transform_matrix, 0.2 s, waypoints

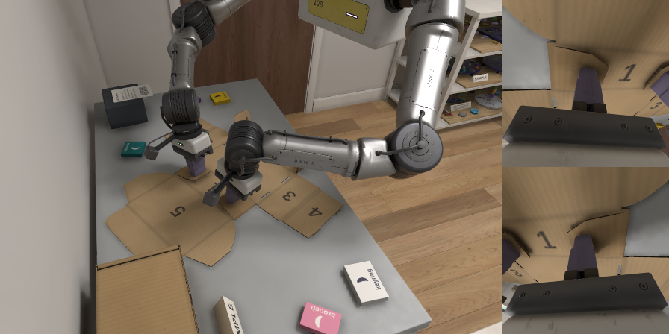R 574 41 22, -3 19 -98, 15 -97 -19, 0. L 553 175 22, 3 -19 -98, 15 -97 19, 0. Base. Camera 884 670 633, -46 -60 -66, -80 60 1
right matrix: 0.988 0.151 -0.030 0.574 0.154 -0.970 0.188 0.041 -0.001 -0.191 -0.982 0.022; gripper: 0.000
left matrix: 0.988 0.148 0.031 0.553 0.151 -0.970 -0.191 0.175 0.001 0.194 -0.981 0.022; gripper: 0.000
base: 0.000 0.000 0.000

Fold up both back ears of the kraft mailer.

right matrix: 0.988 0.151 -0.029 0.574 0.154 -0.972 0.176 0.037 -0.001 -0.178 -0.984 0.035
left matrix: 0.988 0.149 0.028 0.552 0.151 -0.972 -0.179 0.179 0.001 0.181 -0.983 0.036
